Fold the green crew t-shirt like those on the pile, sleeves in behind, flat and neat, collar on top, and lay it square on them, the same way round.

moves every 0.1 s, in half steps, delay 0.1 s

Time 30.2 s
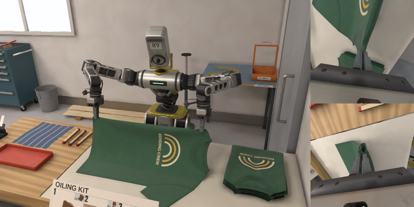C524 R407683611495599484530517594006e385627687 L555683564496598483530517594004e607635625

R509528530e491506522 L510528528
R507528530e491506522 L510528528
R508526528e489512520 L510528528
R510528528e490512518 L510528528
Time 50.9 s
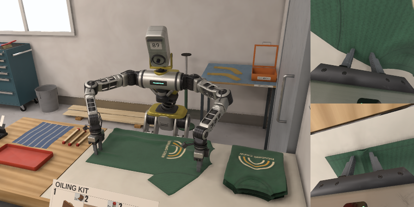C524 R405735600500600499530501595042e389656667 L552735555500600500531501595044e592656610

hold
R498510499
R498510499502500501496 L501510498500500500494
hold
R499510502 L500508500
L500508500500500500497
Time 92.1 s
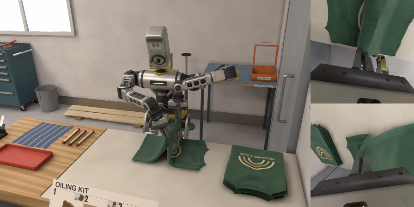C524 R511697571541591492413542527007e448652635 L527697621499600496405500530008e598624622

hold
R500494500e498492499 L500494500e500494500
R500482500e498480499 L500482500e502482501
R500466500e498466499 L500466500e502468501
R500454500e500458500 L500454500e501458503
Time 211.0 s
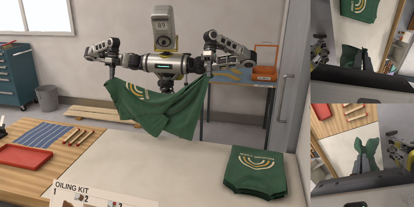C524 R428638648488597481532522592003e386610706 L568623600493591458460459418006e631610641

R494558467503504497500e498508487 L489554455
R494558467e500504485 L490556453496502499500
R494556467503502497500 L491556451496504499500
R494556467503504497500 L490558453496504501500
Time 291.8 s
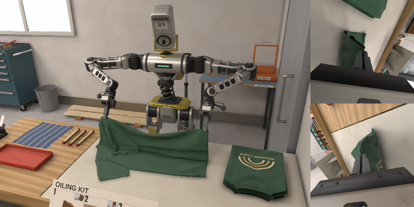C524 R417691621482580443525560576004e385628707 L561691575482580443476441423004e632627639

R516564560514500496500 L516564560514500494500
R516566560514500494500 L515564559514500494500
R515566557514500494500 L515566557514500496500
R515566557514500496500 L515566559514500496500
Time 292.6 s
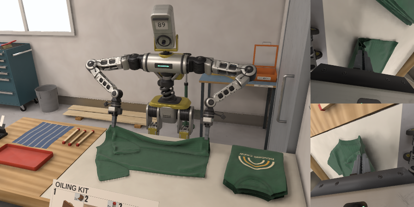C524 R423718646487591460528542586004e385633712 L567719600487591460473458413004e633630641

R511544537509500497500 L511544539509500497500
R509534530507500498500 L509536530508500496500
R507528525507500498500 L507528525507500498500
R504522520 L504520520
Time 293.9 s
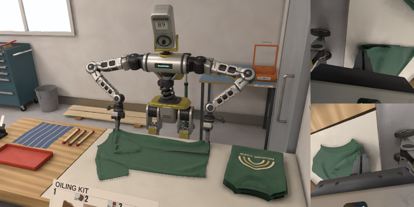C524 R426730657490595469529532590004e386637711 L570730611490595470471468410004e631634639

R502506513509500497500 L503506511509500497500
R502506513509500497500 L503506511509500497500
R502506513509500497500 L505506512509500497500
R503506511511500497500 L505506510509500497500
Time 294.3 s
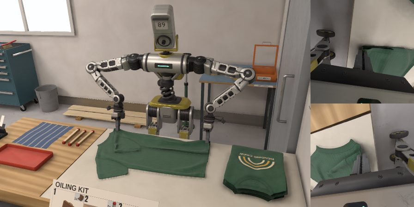C524 R427731659492597476530526592004e386636710 L571732613492597476470475408004e631634638

R501504511509500499500 L505506510507500498500
R501504509507500498513 L504504508505500497512
hold
hold
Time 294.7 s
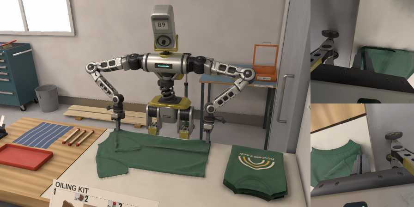C524 R427732661494598482530519593006e386636710 L572732615494598481470480407016e631634638

hold
R500498500500500500514 L500500500502500501514
R501496503 L501498504
R500494506503500499503 L502494507503500499504
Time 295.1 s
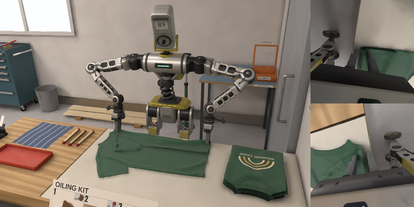C524 R427733662494598482530519593031e386636709 L572733615494598482470481407030e631634638

R500488506504500499500 L501488504
R501480503 L499480502503500499500
R500472500503500499500 L500470500504500499500
R500464500505500497504 L502464501504500499504
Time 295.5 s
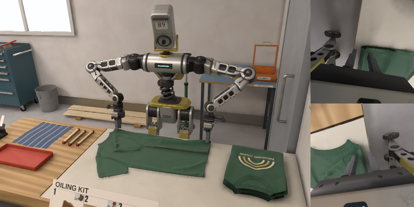C524 R427730663494599484531517594034e386635711 L572730616495598483470483406034e632633639

R501458498 L500460500504502499500
R499458497 L499458497
R497458489502500501500 L497456491
R496456480502500501503 L493456481
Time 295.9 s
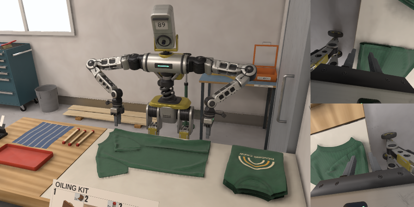C524 R427721662495599486531514594038e386632715 L572722616495599486469486406038e634630643

R491454470 L491456468
R491456463 L491456463501500498503
R490464465 L492462466
R492472472 L494474473
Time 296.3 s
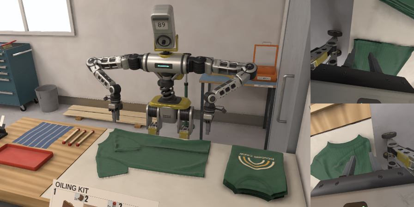C524 R426712657495599487531514594041e385630715 L571712610496599486469486406041e634628643

R496486486 L497486484
R499496496
hold
R500500500
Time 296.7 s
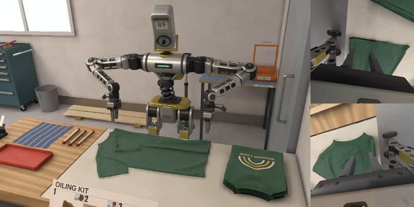C524 R425708653495599487531514594041e385630714 L570708606496599486469486406041e633628642

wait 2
R500498494498502499500 L499500496
R499496485496506499500 L497498491502498501500
R498492474494510498500 L495496484
R498488468493514496500 L494496479
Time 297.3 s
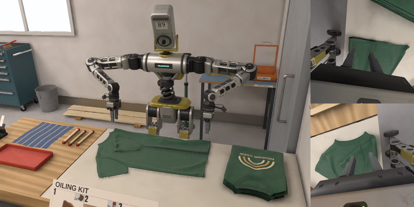C524 R424707651495599486533515593041e385630713 L569708605496599487470487406041e633628641

R498486460491518495500 L492494474502500501500
R497486451489522496500 L490494467503498499500
R496486442487526496500e498498468 L488494465503498499500
R496488436485526495500e499498464 L487496462503498499500
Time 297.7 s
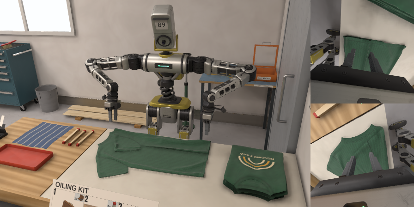C524 R424705641496598479547520586041e385630709 L568707599496599489470488405041e631629637

R496488436485528495500e501498465 L488496460503498499500e482498465
R495490437485528495500 L488496458504498499500
R494490435485528495500 L488498458
R494492435485528495500 L488500460503498499500
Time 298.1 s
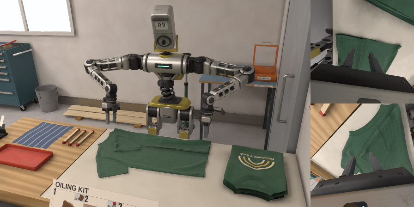C524 R423702628494595469564527572041e385630701 L565706590497600491472491405041e627630630

R496494436485528495500 L488498460503498499500
R496496436485526495500 L488498460504498499500
R496496436485526495500 L488500460
R494498435483528493500 L488500458503498499500
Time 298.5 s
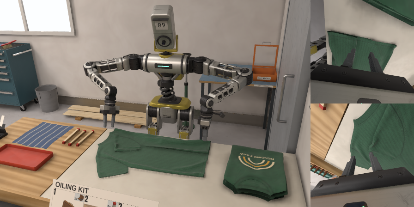C524 R422701614491592461578531554041e386631693 L562706582498600494473494404041e622630624

R494500435484526491500e510508461 L488500458
R494500435484524491500e510504463 L486502458502498501500
R496502436482522490500 L486504458
R496506434481522488500 L488506458
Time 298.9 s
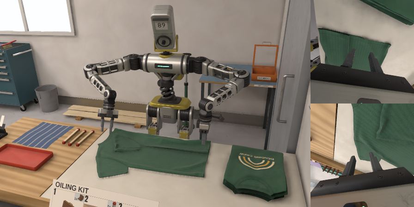C524 R421701599488587453589530534041e388633684 L560706573498600496474495404041e617631618

R496508434483522486500 L488510458501500498500
R496512436483522486500 L486512458503500499500
R496514434483522486500 L486516458
R496518434483520488500 L489516456
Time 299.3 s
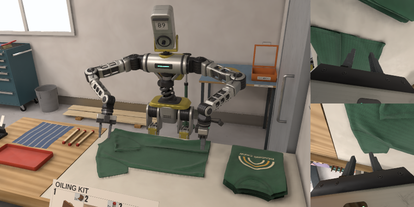C524 R420703585488582444596524515041e391637677 L557708564499600497474497404041e610633613

R496520434481520488500 L489518456501498498500
R494522435482522486500 L487520456503498499500e455508475
R494524435483522486500 L486522458e457506478
R494524433483522488500 L488522458
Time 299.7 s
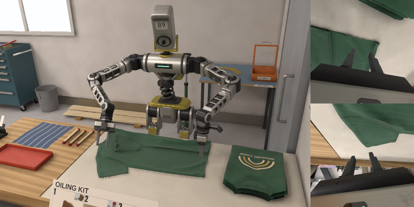C524 R419708571487576436599515497041e396644670 L554712554499600499475499403041e601635607

R497526438485520489500e535528463 L490524459500500500500
R495524444485518489500 L489522463
R494522452486516491500 L490518467501500498500
R497520463490514493500 L492514474
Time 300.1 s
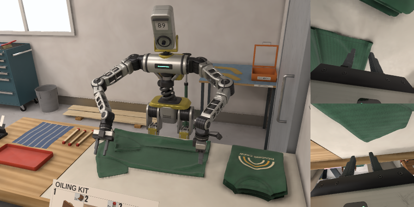C524 R418713558483569430598505481041e404650662 L552717546499600499475499403041e592638603

R498512474493510496500 L495512482
R497508482494506498500 L497508489500498500500
R499504491
L499500497500500500500
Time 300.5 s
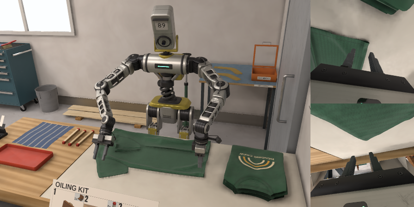C524 R417716553481567428597500475041e409655658 L551719543500600500475500403041e585641602

hold
hold
R504508493500500500503 L501506498
R511516487 L501512496
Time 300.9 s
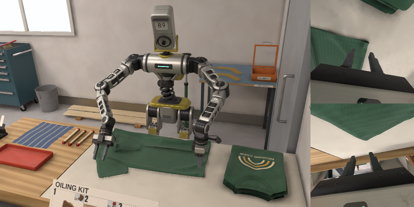C524 R417716552481566428597501475041e409655658 L551720542500600500475500403041e585641601

R516524482498500499500 L502520494
R519528481 L504524495
R516532482497500501500 L502526494
R514530482 L500526494
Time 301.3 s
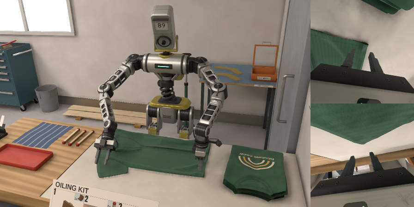C524 R421721548481566427597500475044e415658654 L551724541500600500475500403041e582643601

R509532486498500499503 L501528496
R506532489 L501528498
R502530492 L500528500
R502528492 L500530500
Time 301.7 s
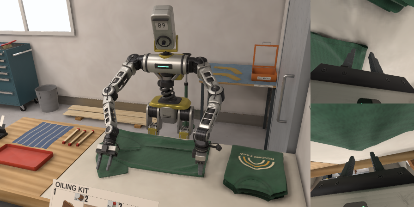C524 R423728546481565426597500475047e422661651 L551730541500600500475500403041e578647602

R501524496 L502524501
R501518498 L500518500
R498508499 L500510500
R500502500499500502497
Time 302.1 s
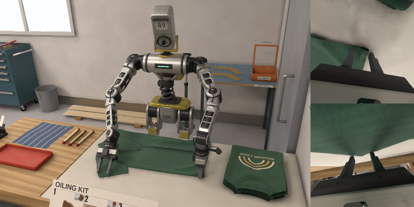C524 R423733545481565426597500475047e427664649 L551735541500600500475500403041e575650602

R500500500
hold
hold
L500500500500502500500
hold
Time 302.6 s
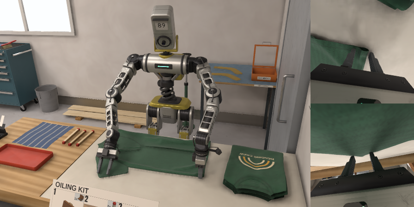C524 R423733545481565426597500475044e428664649 L551735541500600500475500403041e575650602

R500500500500500500503
hold
hold
R500502500500500500497 L500502500
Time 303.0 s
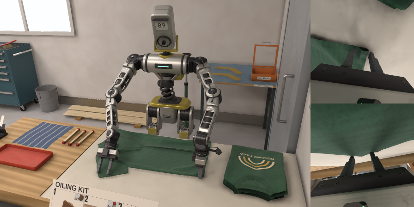C524 R423733545481565426597500475047e428664649 L551735541500600500474500403041e575650602

R500504500500500500492 L500504500500500500494
R500506500 L500506500
R500506500 L500506500
R500508500 L500508500
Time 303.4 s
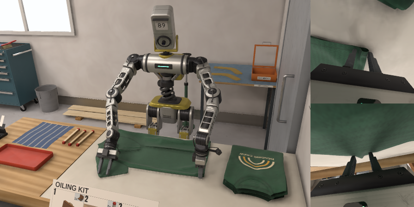C524 R423733545481564426597500475039e429664649 L551735541500600500474500403035e575650602

hold
L500506500
hold
hold
R499506502
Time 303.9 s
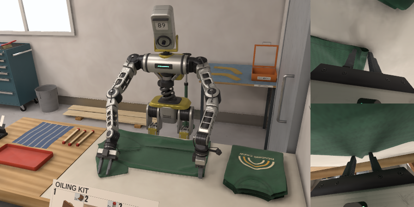C524 R423733545481564426597500475038e429664649 L551735541500600500474500403035e574651602

L500508500
R500506500
L500506500
hold
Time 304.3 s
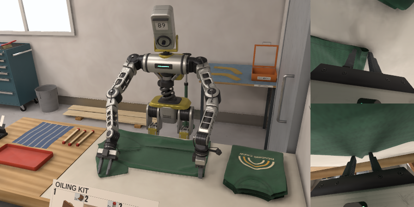C524 R423733545481564426597500475038e429664649 L551735541500600500474500403035e574651602

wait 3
L500508500
hold
hold
R500508500 L500506500
hold
hold
R499506502
L500508500
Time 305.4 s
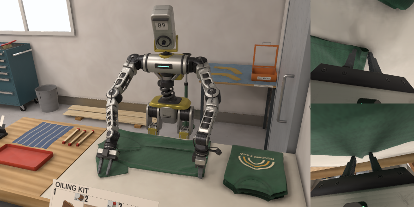C524 R423733544481564426597500475038e429664649 L551735541500600500474500403035e574651602

hold
R499508502
L500506500
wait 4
L500508500
hold
L500506500
hold
hold
hold
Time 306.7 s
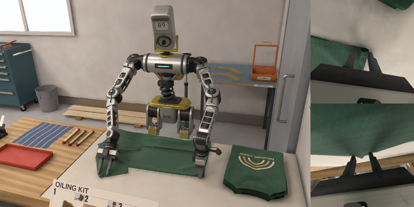C524 R423733545481564426597500475039e429664649 L551735541500600500474500403035e574651602

L500508500
hold
hold
L500506500
R499510502
hold
R499508502
L500508500
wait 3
L500506500
hold
R499508502503502499492 L500508500500500500494
hold
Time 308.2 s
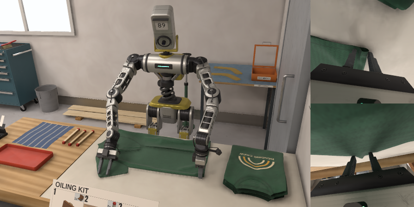C524 R423733545481564426597500475039e429664649 L551735541500600500474500403034e574651602

L498506499
L498506499500500500497
hold
hold
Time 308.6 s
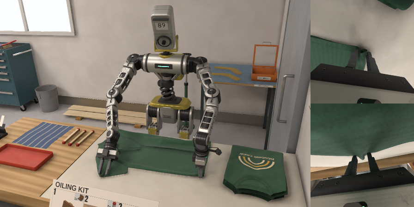C524 R423733545481564426597500474031e429664649 L551735541500600500475500403026e574651602

L500508500
hold
L500506500
L498506499498500499503
R499510502
L500508500
R499508502 L500508500499500502497
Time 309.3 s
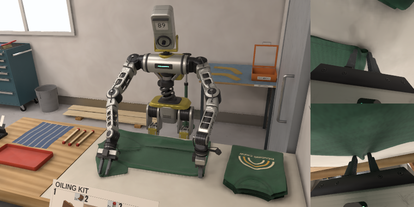C524 R423733545481564426597500474031e429664649 L551735541500600500475500403029e574651602

hold
hold
L500506500
hold
hold
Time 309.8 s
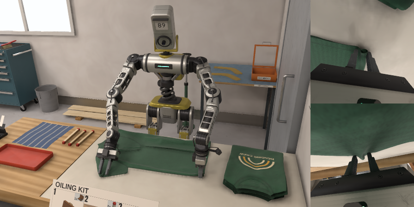C524 R423733545481564426597500474031e429664649 L551735541500600499475499403026e575651602

L500508500500500500503
hold
L500506500
L499506502500500500497
L500508500
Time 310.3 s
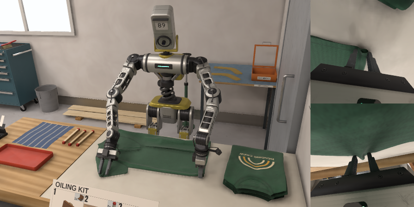C524 R423733545481564426597500474031e429664649 L551735540500600499475499403029e575651602

hold
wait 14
L500508500
hold
L500508500500500500503
